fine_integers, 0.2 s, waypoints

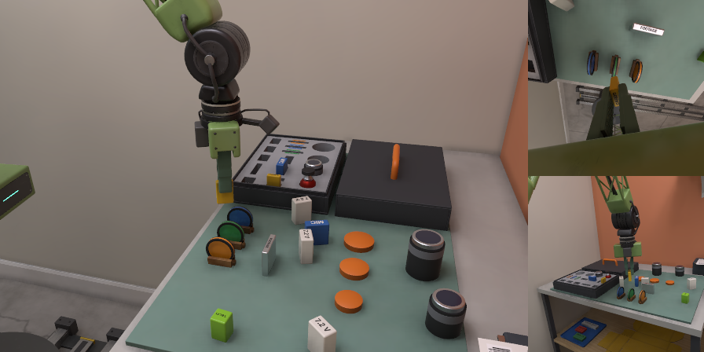R 739 10 946, -1 0 -100, 34 -94 0, 11. Base. Camera 940 -691 1332, -16 88 -44, 98 18 -1
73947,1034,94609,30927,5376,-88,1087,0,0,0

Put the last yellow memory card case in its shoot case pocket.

75546,6200,94509,31186,3614,47,0,0,-4,-1
